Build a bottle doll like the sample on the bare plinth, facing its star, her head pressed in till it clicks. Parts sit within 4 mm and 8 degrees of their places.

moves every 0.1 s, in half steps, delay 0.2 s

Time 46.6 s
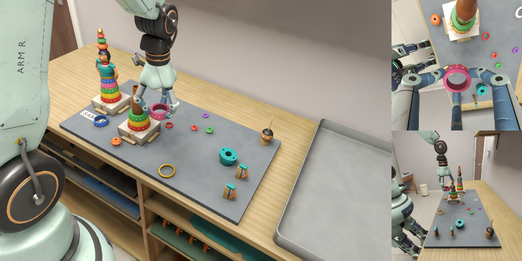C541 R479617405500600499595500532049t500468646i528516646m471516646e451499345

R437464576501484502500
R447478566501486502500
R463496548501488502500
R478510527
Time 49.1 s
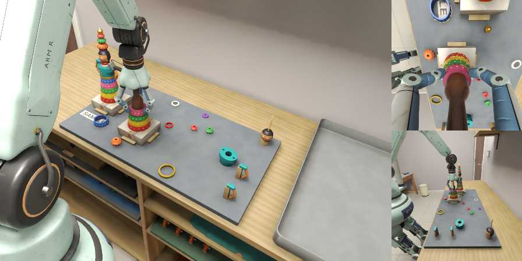C541 R461637428500600499588500548049t500468646i528516646m471516646e450511369

Rt500512496i484491494m517491493
Rt500504499i494497499m506497499
Rt500499500i501501500m499500500
R500496500t500497500i503502500m497502500
R500474500t500495500i504502500m496502500
R500448500t500493500i505503500m495503500
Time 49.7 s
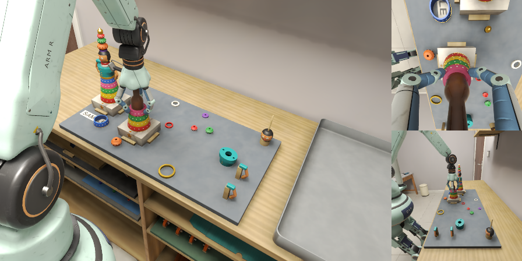C541 R461636428500600500588500548051t500467646i529517646m470517646e450511369

R499428498
R500422500
R500434500
R499454498
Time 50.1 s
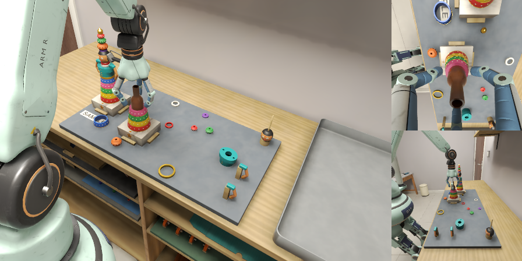C541 R461627428500600500588500548063t500460646i534520646m466519646e448507363

R488476491500496500500
R474496479500490500500
R452520466500480500500
R433542458500472500500
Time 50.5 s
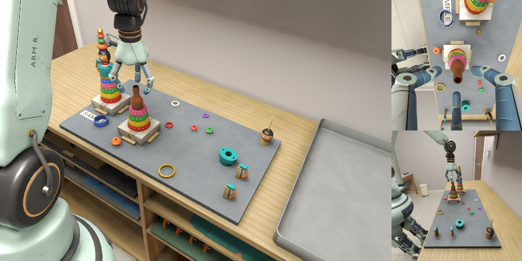C541 R460616427500600500587500549065t500459646i535520646m465520646e447504357

R421562465498464501500
R418574482498460501500
R422580506500458500500
R427582530501458502500
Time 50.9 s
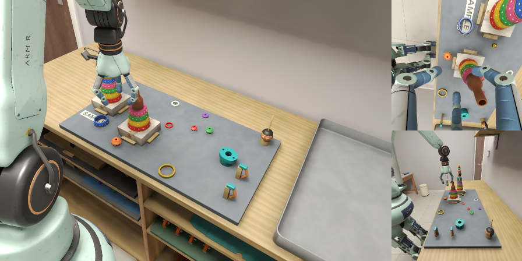C541 R447624419500600500575500566065t500459646i535520646m465520646e443503356

R439578552501462502500
R454568562501468502500
R467554563501474502500
R477540553501480502500
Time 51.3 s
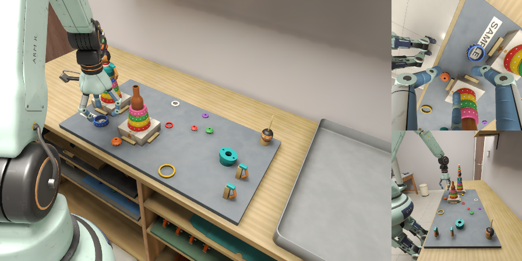C541 R431641425500600500552500585065t500459646i535520646m465520646e437511371

R485528539500486500500
R492518526500492500500
R497508512
hold
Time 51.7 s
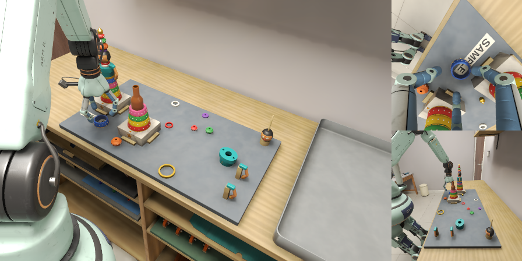C541 R426651436500600499538501593065t500459646i535520646m465520646e434521382

R500498500
hold
hold
hold
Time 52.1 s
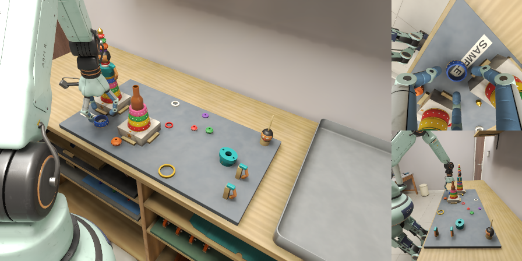C541 R425652438500600499537501593065t500459646i535520646m465520646e434523383

R500520500t500501500i498499500m503499500
R500538500t500506499i491495498m509495498
R500540500t500502500i497498500m503498500
R500528500t500508499i490494498m510495498
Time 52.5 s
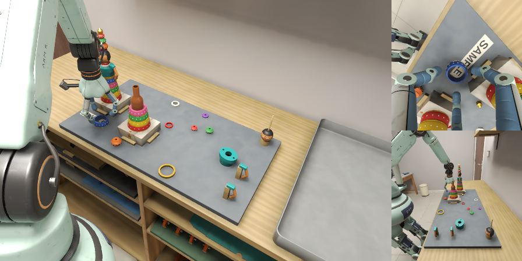C541 R425655438500600499537501593064t500459646i534520646m466520646e434524384

R500514500t500498501i504502501m496502501
Rt500498501
hold
R500500500
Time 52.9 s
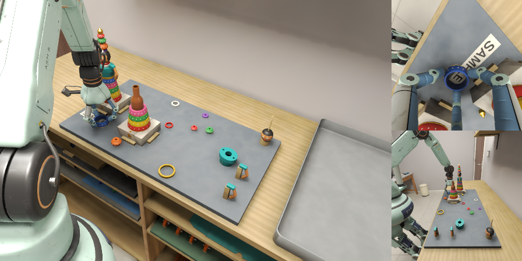C541 R425660438500600499537501593053t500464646i529517645m471517646e433527387

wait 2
Rt500511500i491495500m509495500
Rt500506499i492496499m508496499
Rt500504500i497498500m503499500
Rt500504500i496498500m504498500
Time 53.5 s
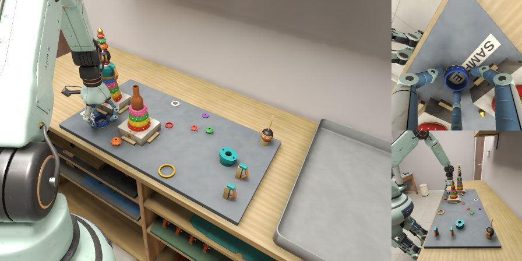C541 R425660438500600499537501593059t500463647i533519646m468518646e433527387

Rt500506499i494496498m507496498
Rt500516494i481489492m519489492
Rt500523489i471483484m529483484
Rt500522491i473485486m527484486
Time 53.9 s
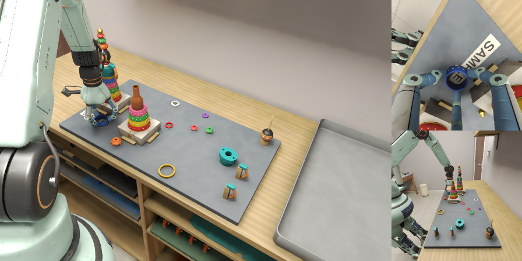C541 R425660438500600499537501593046t500469647i527516646m473516646e433527387

R500490500t500520492i475485487m525485487
R500472500t500519492
R503446500t500518493i476486488m524486488
R506420498i477486489
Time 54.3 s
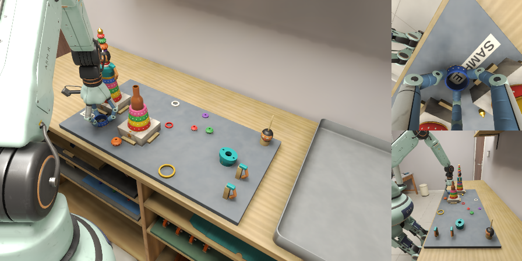C541 R425659438500600499537501593042t500471646i525515645m475515646e434527387

R516404495
R527394492500498500500
R540390490t500517493i477487489m523487489
R550396487500500500500i478487489
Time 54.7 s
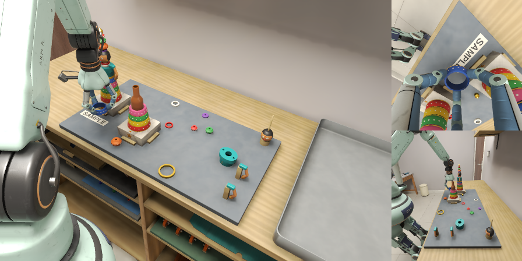C541 R427643437500600500537500593042t500471646i525515645m475515646e435518379

R561402484m522487489
R571410481
R578422481
R584436479
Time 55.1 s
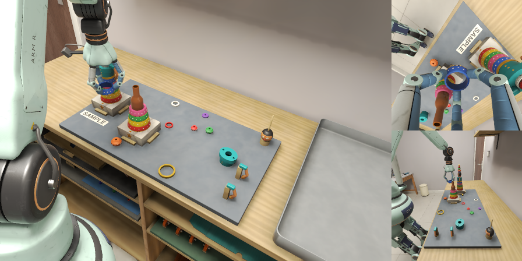C541 R437620434499600501536500593042t500471646i525515645m475515646e440507364

R578460481
R568486484
R549506488
R525518493
